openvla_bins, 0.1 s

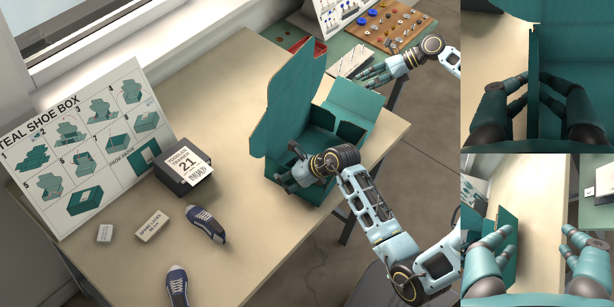R 421 -222 1476, -80 40 44, 44 -9 89, 73, tips 18 -45 131, 19 45 131, -19 45 131, -19 -45 131. L 147 65 1278, -50 24 83, 59 -61 53, 6, tips 18 8 129, 19 -14 130, -19 -13 130, -19 9 128. Base. Camera 1866, 1 -61 -79

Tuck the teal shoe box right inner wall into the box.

122 132 121 128 128 128 167 128 128 128 128 128 128 128 128 128 128 128 128 128 128 128 128 128 128 0 128 128 128 128 128 128 128 128 128 128 128 128 128 128 128
